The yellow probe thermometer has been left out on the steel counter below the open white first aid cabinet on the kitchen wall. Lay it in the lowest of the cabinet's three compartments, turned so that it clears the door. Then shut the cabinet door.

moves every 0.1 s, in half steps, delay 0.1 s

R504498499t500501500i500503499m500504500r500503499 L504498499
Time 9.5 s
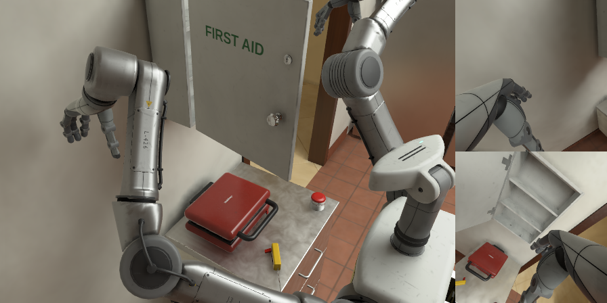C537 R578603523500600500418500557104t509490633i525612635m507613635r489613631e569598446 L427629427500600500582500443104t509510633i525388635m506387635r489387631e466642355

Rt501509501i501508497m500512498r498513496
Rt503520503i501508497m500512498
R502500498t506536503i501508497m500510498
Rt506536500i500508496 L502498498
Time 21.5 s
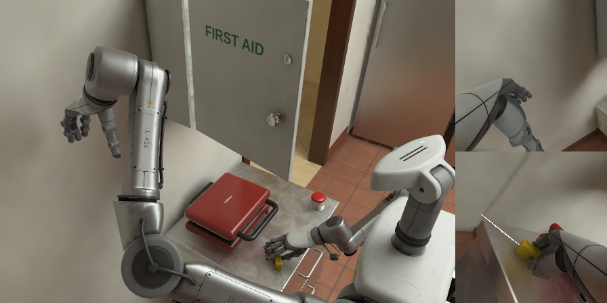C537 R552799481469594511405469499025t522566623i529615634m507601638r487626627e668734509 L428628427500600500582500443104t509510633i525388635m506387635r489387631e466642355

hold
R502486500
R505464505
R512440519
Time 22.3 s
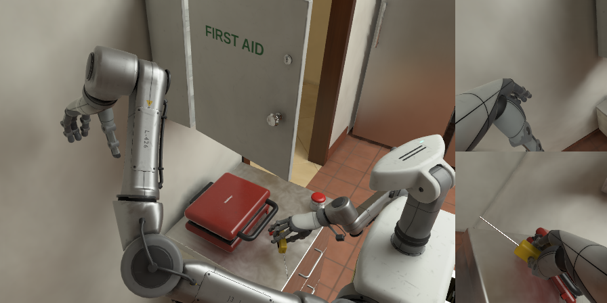C537 R556781490470595511405470499025t522566624i529613635m506601638r487626627e672717515 L428628428500600500582500443104t509510633i525388635m506387635r489387631e466642355

R488420569502510502500
R475420570500512502500
R471420570502512502500
R472420566501512504500
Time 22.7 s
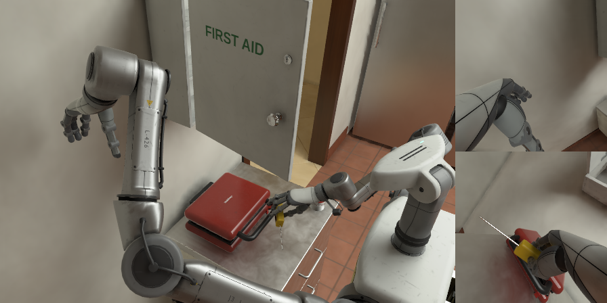C537 R554766503469594513405468504025t522566624i529613635m506601638r487626627e672696520 L428628428500600500582500443104t509510633i525388635m506387635r489387631e467642355

R472416564503512505500
R473414562503514505500
R471412559501514504500
R470410555501514504500
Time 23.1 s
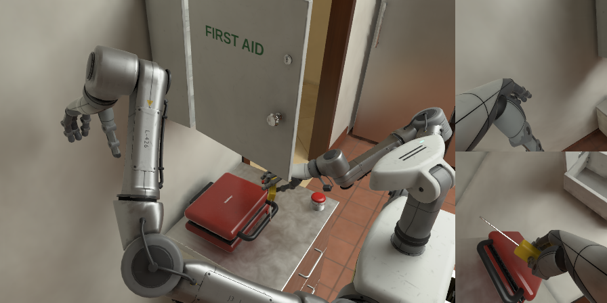C537 R547746520468593517407466514025t522566624i529613635m506601638r487626627e669681522 L428628428500600500582500443104t509510633i525388635m506387635r489387631e467642355

R469408551504514503500
R470406547504514503500
R471402541503516505500
R472400535503516505500
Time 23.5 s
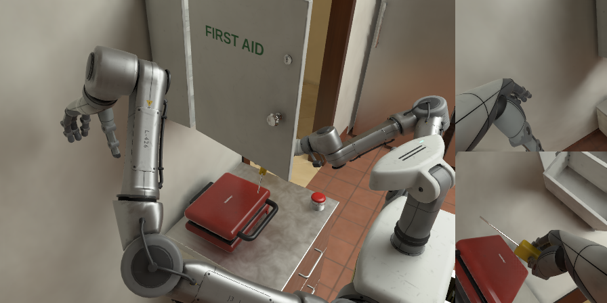C537 R540726531469593520410464523025t522566624i529613635m506601638r487626627e666671522 L427628428500600500582500443104t509510633i525388635m506387635r489387631e467642355

R473398531503516505500
R472396525501516504500
R472394519501516504500
R471392510503516505500e457500520
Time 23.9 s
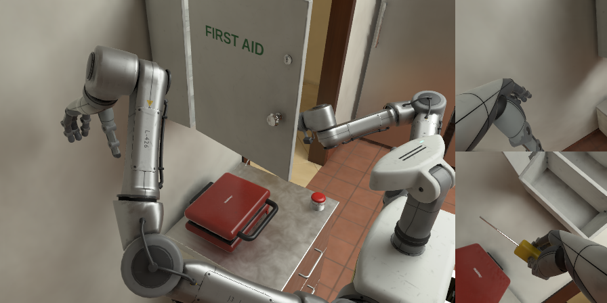C537 R534705539469592524414462534025t522566624i529613635m506601638r487626627e662667523 L428628428500600500582500443104t509510633i525388635m506387635r489387631e467642355

R473392504503516505500
R474390497503516505500
R476392489503516505500
R479398483503516505500
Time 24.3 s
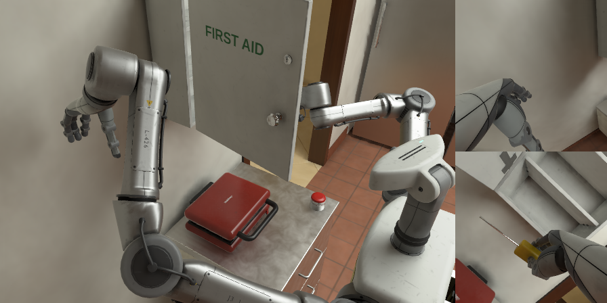C537 R528682540469591529420459543025t522566624i529613635m506601638r487626627e653666527 L428628428500600500582500443104t509510633i525388635m506387635r489387631e466642355

R482412480501514504500
R485430483502510502500
R491450486502508502500
R496472491
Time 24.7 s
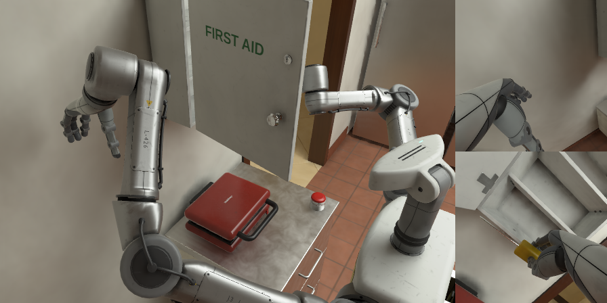C537 R524665537470590532425457550025t522566624i529613635m506601638r487626627e640665531 L427628428500600500582500443104t509510633i525388635m506387635r489387631e466642355

hold
hold
hold
R484496509500500502500
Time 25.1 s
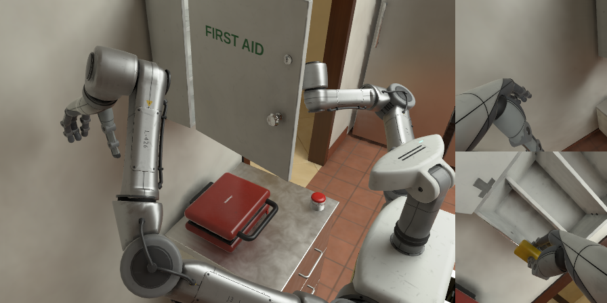C537 R524663537470590533426457551025t522566624i529613635m506601638r487626627e637664531 L428628428500600500582500443104t509510633i525388635m506387635r489387631e466642355

R463496523497498504500e461512508
R441496537497498504500e445516511
R429496544497498504500e432518510
R427498546498498502500
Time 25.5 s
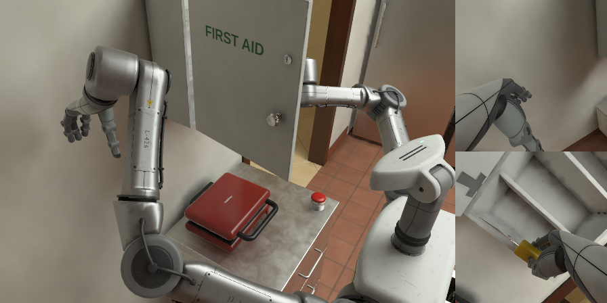C537 R515663544468590530426457552025t522566624i529613635m506601638r487626627e631666533 L428628428500600500582500443104t509510633i525388635m506387635r489387631e466642355

R432500543498500500500
R446500532496500497500
R463502521497500495500
R479502512497500493500
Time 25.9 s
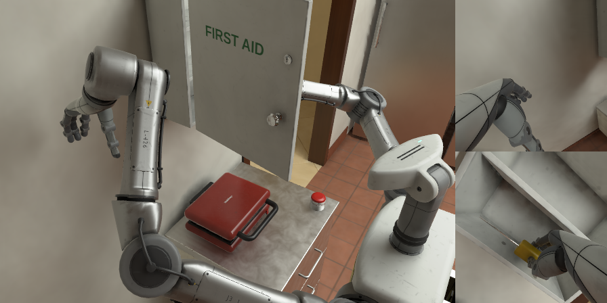C537 R501664553470592526425460553025t522566624i529613635m506601638r487626627e616668534 L427629428500600500582500443104t509510633i525388635m506387635r489387631e466642355

R489502506495500493500
R493502503495500493500
R493502503497500495500
R496500501498500498500
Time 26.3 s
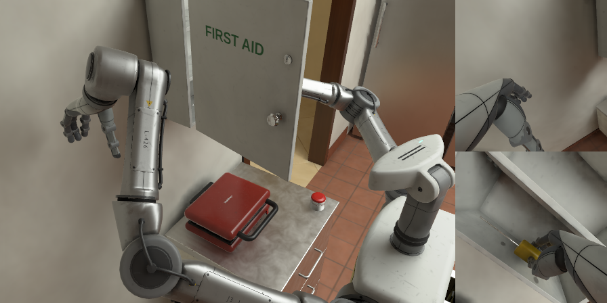C537 R498665554475594523423467554025t522566624i529613635m506601638r487626627e610668533 L428628428500600500582500443104t509510633i525388635m506387635r489387631e466642355

hold
hold
hold
hold
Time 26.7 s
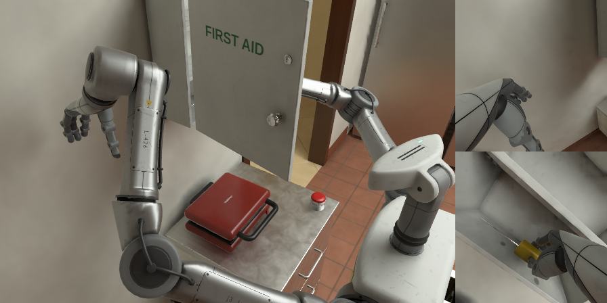C537 R498665555476594523422467554025t522566624i529613635m506601638r487626627e609668533 L427628428500600500582500443104t509510633i525388635m506387635r489387631e466642355

Rt501504497i501504498m500508500r500502499
Rt496482507i501507497m499517498
Rt496477508m499517498
Rt495476507i500507497m499517496
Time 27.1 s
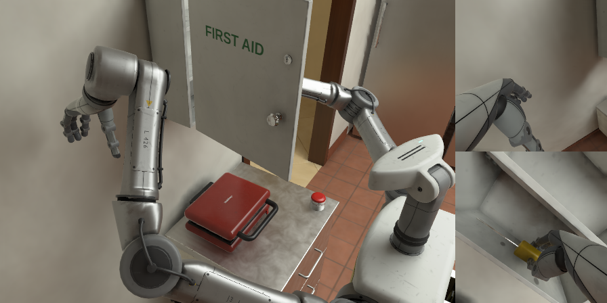C537 R498665555476594523422467554039t520558628i530616634m506613638r487628627e609668533 L427628428500600500582500443104t509510633i525388635m506387635r489387631e466642355

Rt500498501i499507497m500513497
Rt502511497i498507497m501511497
Rt504522492i498507497m501505499
Ri499507496m500502499
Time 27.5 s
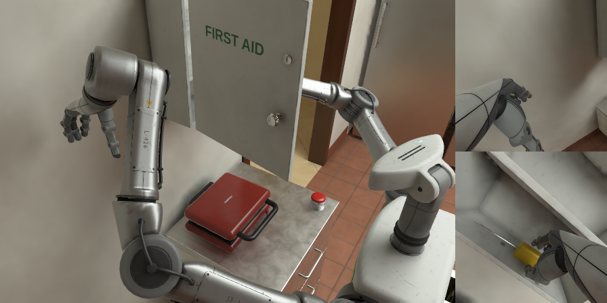C537 R498665555476594523422467554057t519553630i528623631m506629634r487628626e609668533 L428628428500600500582500443104t509510633i525388635m506387635r489387631e466642355

Ri499507496m500500499
hold
Ri500506497
Ri500506496
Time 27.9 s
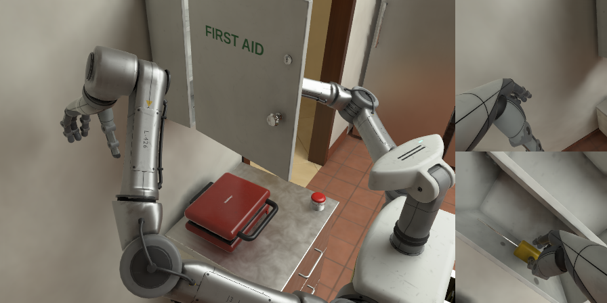C537 R498665555476594523422467554046t522566624i527627628m506630633r487628626e609668533 L428628428500600500582500443104t509510633i525388635m506387635r489387631e466642355

L505498497
R503496495503500505500 L518496502505502505500e498500489
R508494493506500509500 L537492508509504508500e500494471
R512492492511502515500 L561486513514508513500e501492457
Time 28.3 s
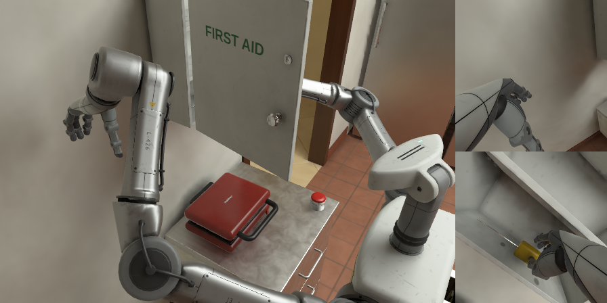C537 R498665555474593524423465554048t522566624i527633625m506630633r487628626e610668533 L430628429498600502582503443104t509510633i525388635m506387635r489387631e466642353

R517490487514502521500 L580482519519512518500e501494457
R529490479517500524500 L593482524522514521500
R542488474517498524500 L601482527526514522500
R566492469511498517500e578504498 L604482532526516522500
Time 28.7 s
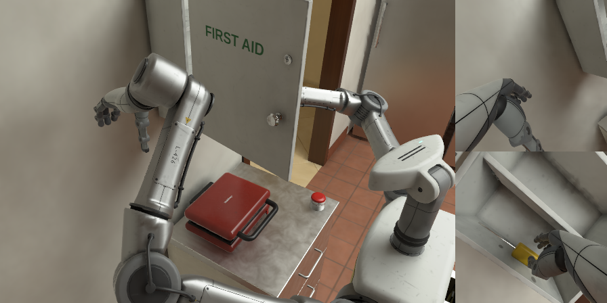C537 R502662552460585535430447549048t522567624i527633624m506630633r487628626e618672534 L446625434484597517575523438104t509510633i525388635m506387635r489387631e466641344

R586492471504500509500e594486491 L602482531526516522500
R598492492e606474481 L602480530526516522500
R600492519500500500500e614466471 L604482528526516522500
R599494537e615456459 L604482530526516524500
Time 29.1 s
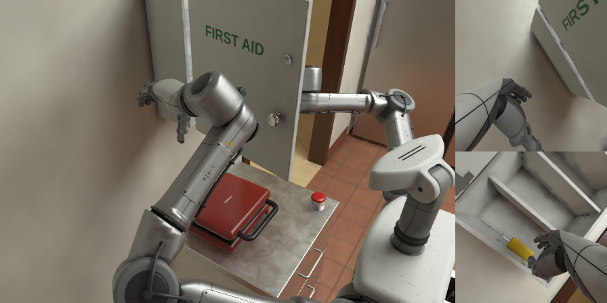C537 R520661549454580538434441546048t522567624i527633624m506630633r487628626e639669532 L467620442471588537562547437104t509510633i525388635m506387635r489387631e465643343

R593494544 L602482531526516524500
R587496553 L600484531526516522500
R579496560 L596486530524516521500
R569496559 L588486527522514521500
